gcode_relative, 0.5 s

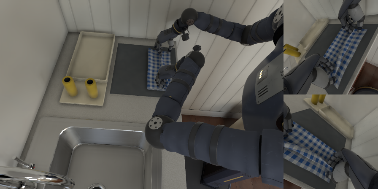R 451 -324 30, -14 -4 -99, 95 27 -15, 21, tips 15 29 124, 21 65 125, 4 64 125, -13 64 122, -27 66 110. L 381 -137 29, -15 2 -99, -98 14 15, 21, tips 15 -29 124, 21 -65 126, 4 -64 125, -12 -64 122, -27 -66 109. Base. Camera 368 405 742, 12 -52 -85, -94 -34 7

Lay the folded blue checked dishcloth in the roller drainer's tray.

T1 G91 G1 X-43.7 Y-14.5 Z7.8 A0.0 B0.0 C0.0 S20.3
T2 G91 G1 X-38.2 Y-13.3 Z9.4 A0.0 B0.0 C0.0 S20.0
